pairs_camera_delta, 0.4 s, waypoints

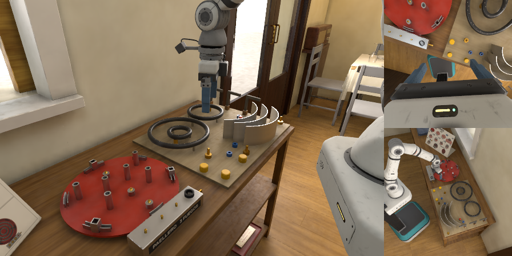R 52 -80 705, 0 89 46, 24 -45 86, 110. Base. Camera 535, 0 -89 -46

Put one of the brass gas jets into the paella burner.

position x=-1 y=+0 z=+2 rotation rx=-0.1 ry=+0.0 rz=-0.1 | base forward=+31 left=+2 turn_left=-15.0
